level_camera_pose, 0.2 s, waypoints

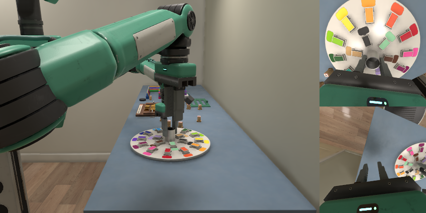R 32 162 551, -1 100 0, -47 0 88, 29. L 36 337 890, 0 100 0, -78 0 -63, 39. Base. Camera 387, 0 25 97, 100 1 0
R508541388499600500453500588029 L509584472500600500422500437039 B500500500

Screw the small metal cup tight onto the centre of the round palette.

L509584472500600500413501450035
